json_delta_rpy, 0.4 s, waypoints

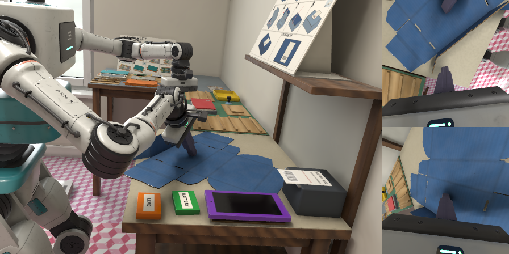R 517 13 16, 40 46 -80, -50 -62 -61, 0. L 483 197 58, 0 0 -100, -94 -35 0, 0. Base. Camera 322 -928 424, 18 93 -32, 98 -16 9

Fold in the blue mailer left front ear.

{"right": {"position": {"x": -3.6, "y": 2.2, "z": -15.5}, "rotation": {"roll": -0.5, "pitch": 1.5, "yaw": 0.3}}, "left": {"position": {"x": 9.1, "y": 2.0, "z": -4.5}, "rotation": {"roll": 0.0, "pitch": 0.2, "yaw": 1.6}}, "base": {"forward": -0.1, "left": 0.0, "turn_left": 0.0}}
